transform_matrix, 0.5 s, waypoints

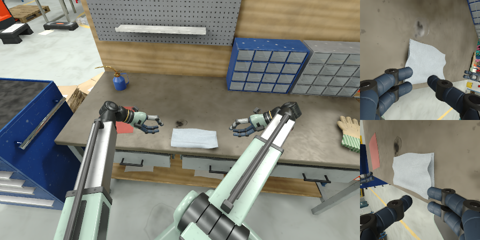R 279 -602 906, 58 49 -64, -42 -49 -76, 20, tips 0 -19 145, 12 18 146, -12 18 147. L 532 -335 906, -30 -71 -64, -34 -55 76, 20, tips 0 19 145, 12 -18 146, -12 -18 146. Camera 21 -52 1549, 53 -44 -72, -64 -77 0
right matrix: 0.692 -0.424 0.584 0.279 -0.718 -0.492 0.493 -0.602 0.078 -0.760 -0.645 0.906; gripper: 0.020; thumb: 0.000 -0.019 0.145; index: 0.012 0.018 0.146; middle: -0.012 0.018 0.147
left matrix: 0.891 -0.343 -0.296 0.532 -0.446 -0.550 -0.706 -0.335 0.080 0.761 -0.643 0.906; gripper: 0.020; thumb: 0.000 0.019 0.145; index: 0.012 -0.018 0.146; middle: -0.012 -0.018 0.146

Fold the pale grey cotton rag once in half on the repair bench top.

right matrix: 0.691 -0.419 0.589 0.282 -0.718 -0.495 0.490 -0.588 0.086 -0.761 -0.642 0.906; index: 0.012 0.019 0.146
left matrix: 0.891 -0.343 -0.299 0.532 -0.448 -0.550 -0.705 -0.330 0.077 0.762 -0.643 0.914; gripper: 0.021; index: 0.012 -0.019 0.146; middle: -0.012 -0.019 0.146
